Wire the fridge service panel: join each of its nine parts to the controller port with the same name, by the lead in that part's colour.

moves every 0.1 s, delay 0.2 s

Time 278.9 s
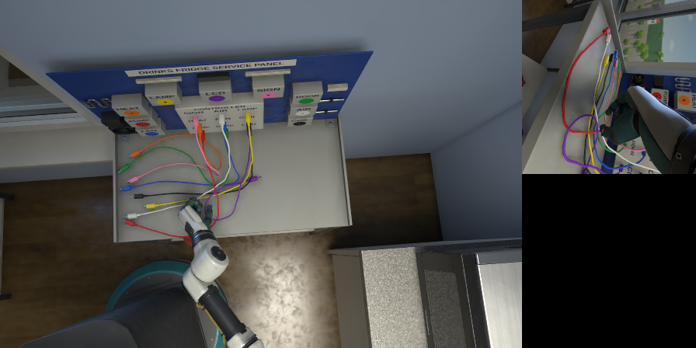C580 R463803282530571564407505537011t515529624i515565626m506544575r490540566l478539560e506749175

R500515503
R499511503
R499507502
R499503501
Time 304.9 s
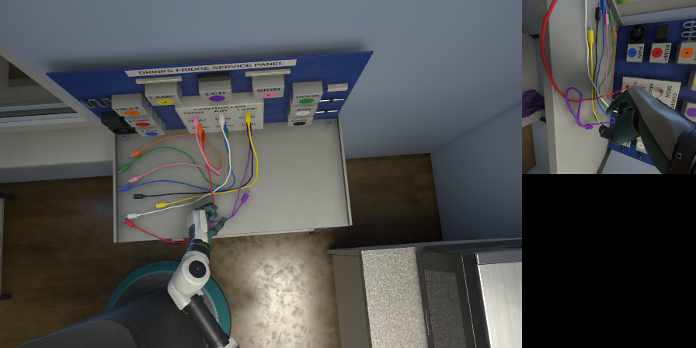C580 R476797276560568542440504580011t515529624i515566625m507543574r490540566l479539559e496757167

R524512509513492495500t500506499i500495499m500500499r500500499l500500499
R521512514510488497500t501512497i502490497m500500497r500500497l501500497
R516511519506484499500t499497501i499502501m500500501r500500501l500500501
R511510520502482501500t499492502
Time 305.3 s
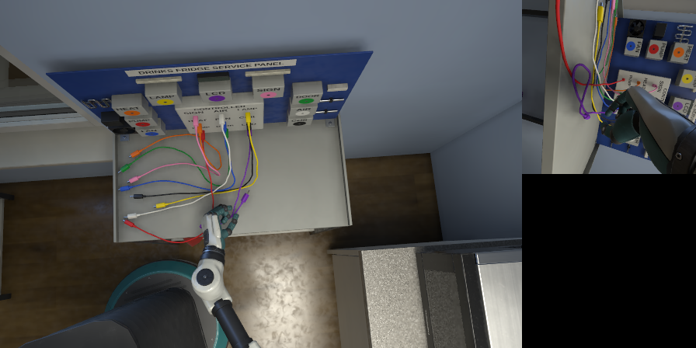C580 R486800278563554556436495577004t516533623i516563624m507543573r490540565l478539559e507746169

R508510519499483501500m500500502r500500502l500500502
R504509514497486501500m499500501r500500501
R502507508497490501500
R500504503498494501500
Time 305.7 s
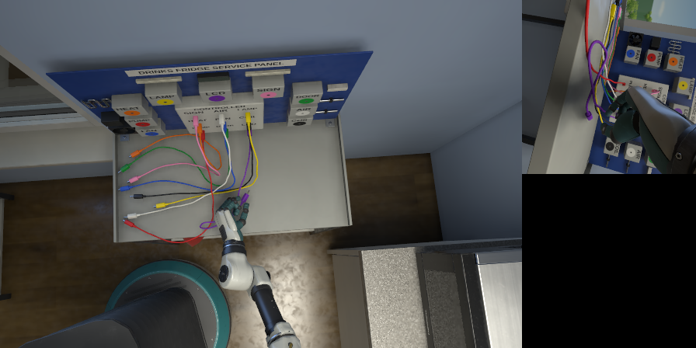C580 R491805284551550570422492562006t515532624i515563625m507543574r490540566l478539559e518732183

R499502502
R498500501499499500500
hold
hold
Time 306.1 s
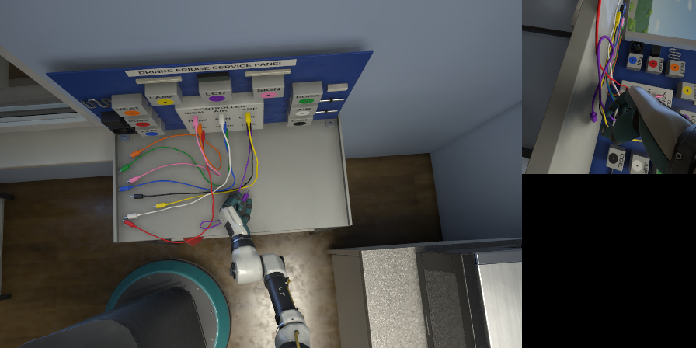C580 R492808288541552575415493552009t515529624i515564625m506543574r490540566l479539559e519729189

hold
hold
hold
hold
hold
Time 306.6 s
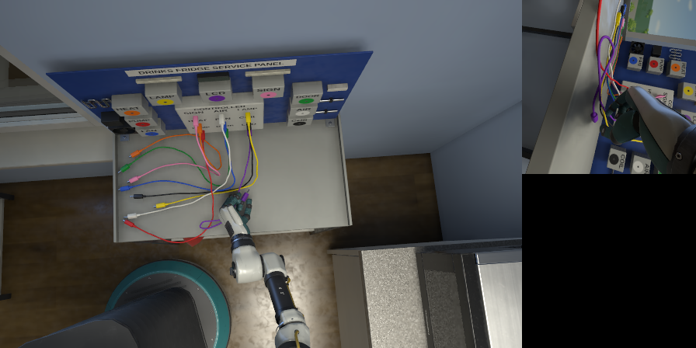C580 R492808288541553574415493552009t515529624i515564625m506543574r490540566l479539559e519729189

hold
R498503500500499500500
R497509500
R498513501
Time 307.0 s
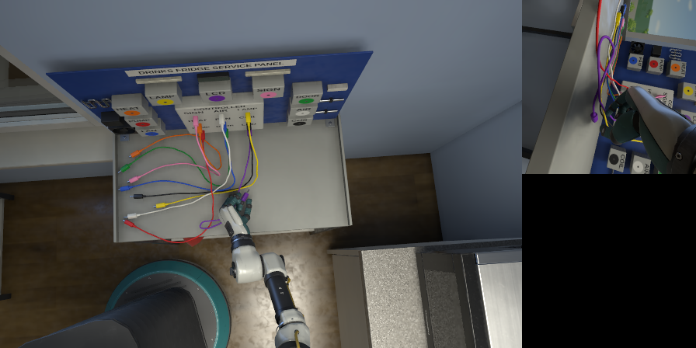C580 R492808288541553574415493552009t515529624i515564625m506543574r490540566l479539559e519729189

R498514501
R499510500
R499506499
hold
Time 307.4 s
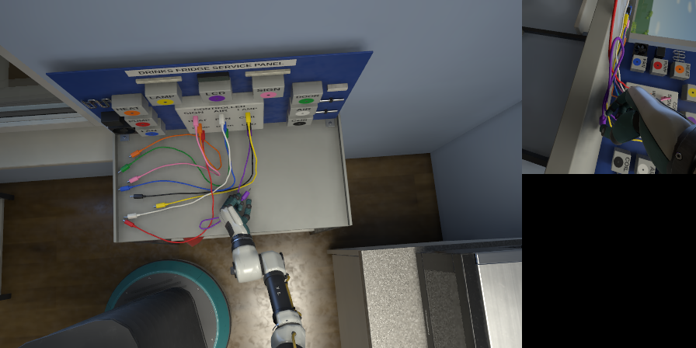C580 R491814288540553575414493551009t515529624i515564625m506543574r490540566l479539559e516735187

R498500500
hold
hold
R499499500t503500500
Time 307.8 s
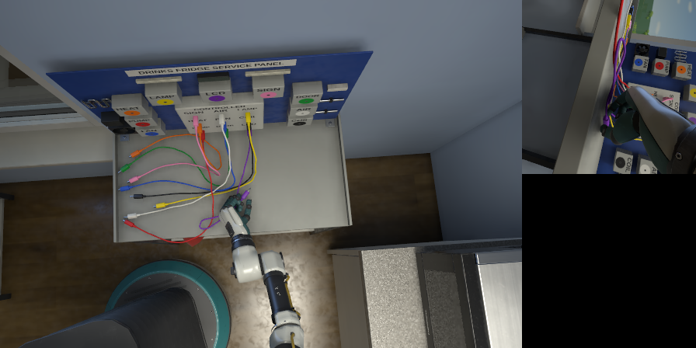C580 R491815288540553575414493551010t513529624i515564625m506543574r490540566l479539559e515736187

R499500500
R499501500
Rt504500501
R499501500
Rt505500501
Rt506500501
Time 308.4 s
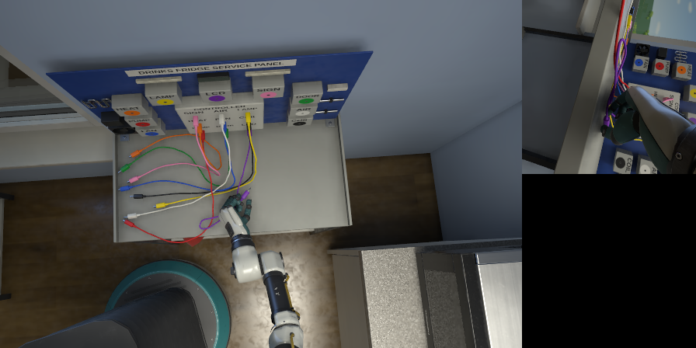C580 R491815288540552575414493551010t513529624i515564625m506543574r490540566l479539559e515737187

hold
Rt505506500i500496500
R499502500t503507500
Ri501495500
Rt503507500i501493500
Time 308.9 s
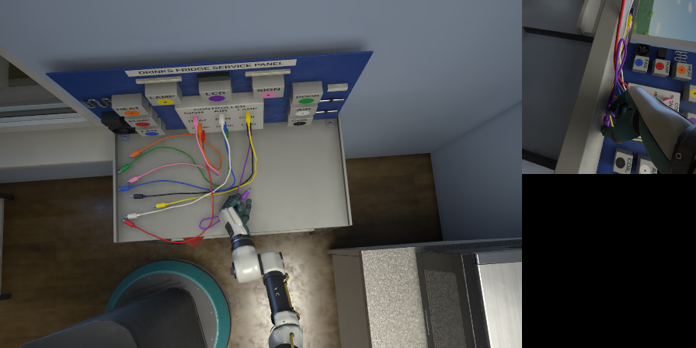C580 R491815288540552575414493551009t512530625i515564625m506543574r490540566l479539559e515737187

Rt503507500
Rt503507499i501492499
Ri501492498
Rt503511497i502486496m500500498r500500499l500500499
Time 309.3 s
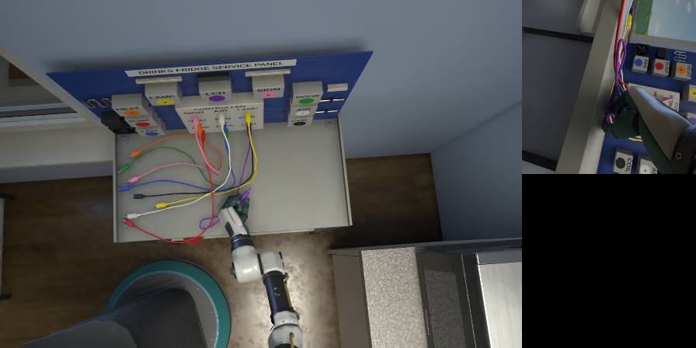C580 R491815288540552575414492551001t512536625i515562627m506543574r490540566l479539559e515737187

Rt504516495i503481494m501500497r500500497l500500497
Rt504518494i504479493l501500497
Rt504516494m500500497r500500497
Rm500500497r500500497l501501498
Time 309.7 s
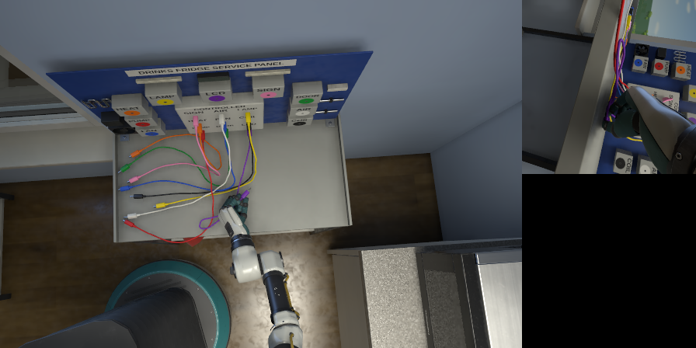C580 R491815288540552575414492551000t513539625i515561627m506543573r490540565l478539558e515737187

R501502499t503513495i503482494r500500498l500500499
R501501499t502504498i501490496m500500501r500500501l500500501
Rt502493500i500500498m500500502r500501503l500499504
R500499499t502490500i500504499m500501504r500501503
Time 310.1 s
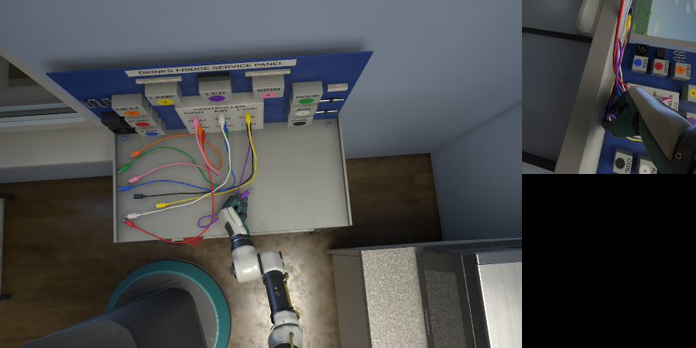C580 R491815288540552576414492551000t513540624i516561627m506543570r490540562l479540556e515737187

R500498500499501499500t502490500m500500502r500500502l500500502
R499498502499504499500t503490500i499504499m500500502r500500502l500500501
R498499505499507499500t503492501i499502500m500500502
R497499506499510498500
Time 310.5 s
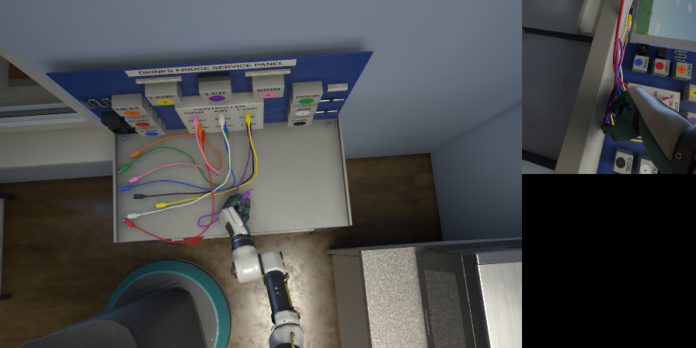C580 R491815288540553575414493551006t513533624i516563626m507544573r490541565l479539559e515737187

R498499506499510498500t504496501
R498499505499508498500i500499500
R499500504499505499500t505499501
R499502503
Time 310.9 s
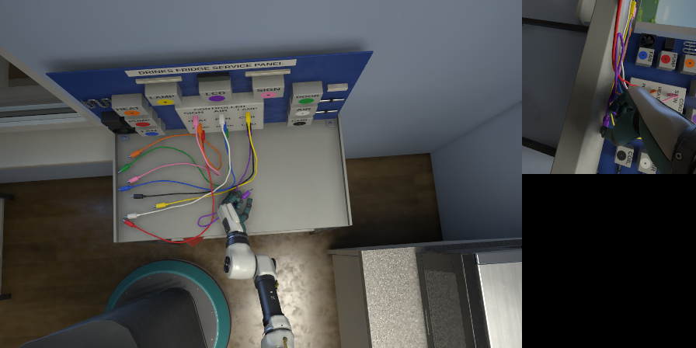C580 R491815290549553569421495561013t513527624i515565626m507544574r490541566l479539559e511744183

R499503502500501500500t505501501
Rt504505499i501495499m500500499
Rt503511497i501490497m500500497r500500498l500501498
Rt503514497i502488497r500500497l501500497
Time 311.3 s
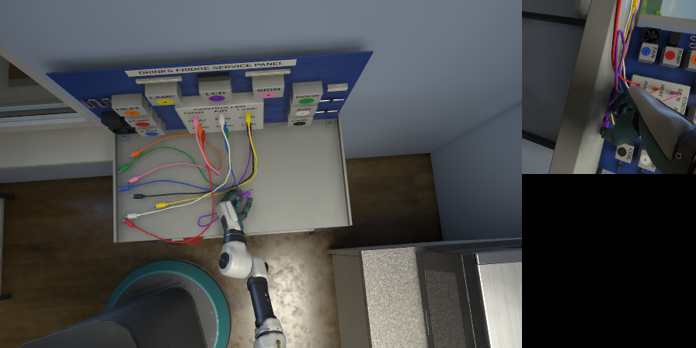C580 R491815290553553567423496564013t513525625i515564625m507544574r490541566l479539559e508748181

Rt503510498i502490497m500500497
Rt502506498i501490497m500500497r499500497l501500497
Rt501498501i500497500m500500497r499500497
R501502499t501496501i500498500m500500497l500500498
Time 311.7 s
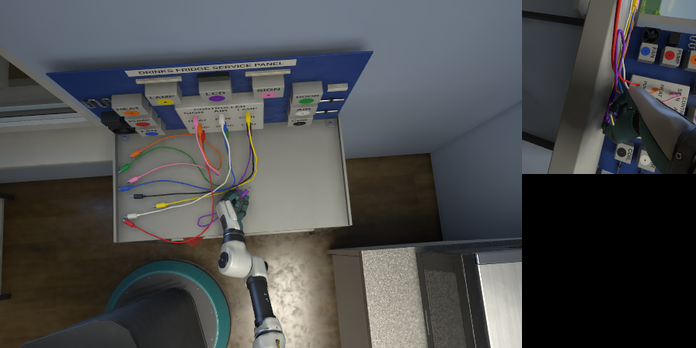C580 R491815291553552567423496564002t514535623i516561625m507544572r491541564l479539557e507748181

R502500499r500501498l500501499
R502498501r500501500l500501500
R502497502t501497501i500498500m500500502r500500501l500500501
R500498503t501498501r500500503l500499502
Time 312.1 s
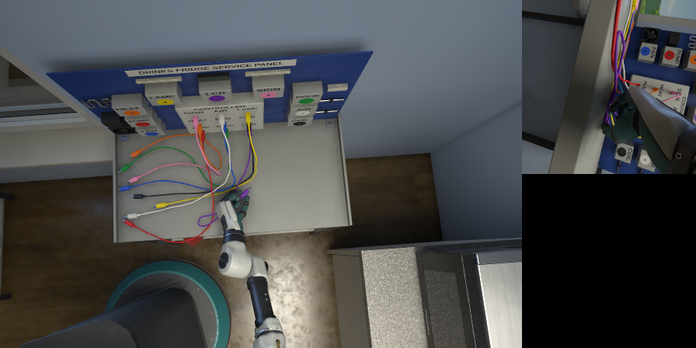C580 R491815291553552567423496564004t514534623i515561625m507544568r490540561l479539555e508748181

R499500503m499500503l500499502
R498501502t501500500m499500502r500500502
R499502501m500500502l501500501
Rl501500501
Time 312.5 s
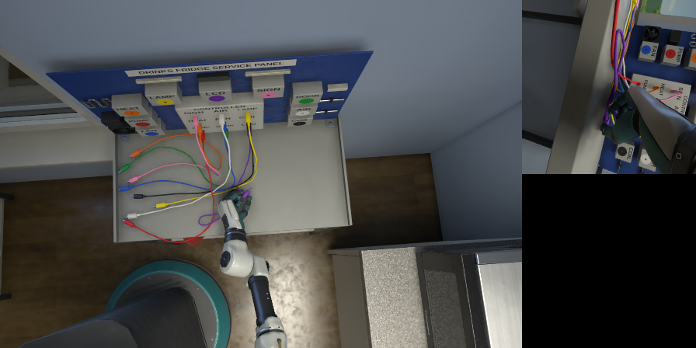C580 R492815291553553566423496564006t514531624i516559625m507544570r490541563l478539556e508748182

Rr500500501
hold
hold
Rt502507499i501495499
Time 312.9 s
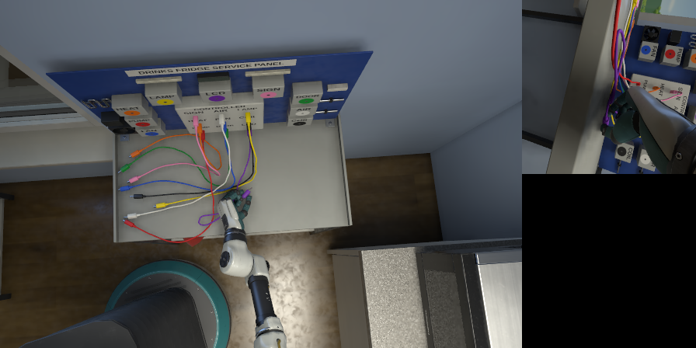C580 R492815291553552567423496564006t514531624i516559625m507544572r490541564l479539558e508748182

Rt503516496i503486495m500500498r500500498l500500499
Rt504524491i504478490m500500497r500500497l500500498
Rt504523491i505477489
R500499498m500500497r500500497l501501498
